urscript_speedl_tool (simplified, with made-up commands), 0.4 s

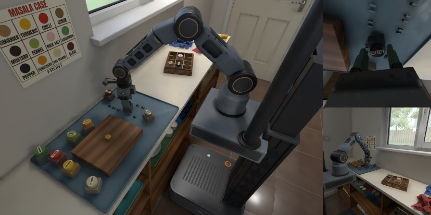R -165 630 709, 0 100 0, 8 0 100, 47. Base. Camera 703, 1 69 72, 100 -2 0

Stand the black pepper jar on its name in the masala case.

speedl(in_tool([0.001, 0.002, 0.030, 0.00, 0.00, 0.00]), a=5)
rq_move(133)
set_base([0.000, 0.000, 0.000])
